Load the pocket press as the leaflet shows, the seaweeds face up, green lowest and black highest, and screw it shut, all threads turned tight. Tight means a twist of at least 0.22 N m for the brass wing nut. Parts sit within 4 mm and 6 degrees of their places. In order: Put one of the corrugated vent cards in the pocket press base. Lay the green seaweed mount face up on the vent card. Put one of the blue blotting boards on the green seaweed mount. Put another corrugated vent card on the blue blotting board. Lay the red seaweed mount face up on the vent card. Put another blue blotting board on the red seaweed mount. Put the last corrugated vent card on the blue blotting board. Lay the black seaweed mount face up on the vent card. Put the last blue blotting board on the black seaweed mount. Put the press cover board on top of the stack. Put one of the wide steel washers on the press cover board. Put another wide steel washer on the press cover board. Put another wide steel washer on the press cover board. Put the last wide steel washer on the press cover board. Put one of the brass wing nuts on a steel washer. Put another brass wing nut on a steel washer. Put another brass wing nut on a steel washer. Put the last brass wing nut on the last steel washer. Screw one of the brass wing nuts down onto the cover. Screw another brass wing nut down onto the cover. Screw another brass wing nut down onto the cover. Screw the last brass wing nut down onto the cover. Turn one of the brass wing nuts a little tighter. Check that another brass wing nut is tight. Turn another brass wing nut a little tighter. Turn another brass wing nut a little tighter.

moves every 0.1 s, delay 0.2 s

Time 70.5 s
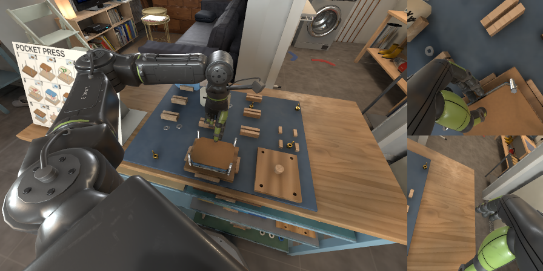C551 R598546294499600500560501580096t515488623i521606624m504606625r487607622l472604602e622525214 L512602336486580442481440422016t515469624i524437625m506438625r490459565l479461559e437551345 E538550

L499476498507500498500
L499464498511500497500
L499458499514501496500
L500458507517501496500
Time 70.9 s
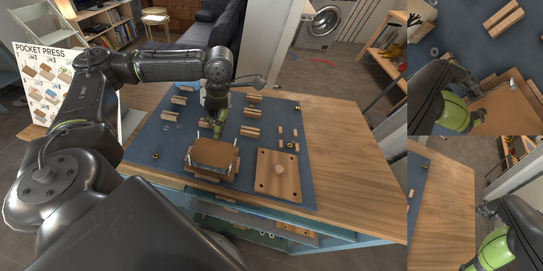C551 R598546294499600500560501580096t515488623i521606624m504606625r487607622l472604602e622525214 L512597336487583446481445419020t514471624i524436625m506436625r490460566l479461559e436550345 E538550

L500464519517501496500e497484498
L500479533515501496500e493491497
L500492546513501496500e491500497
L500501551512501497500e491503497
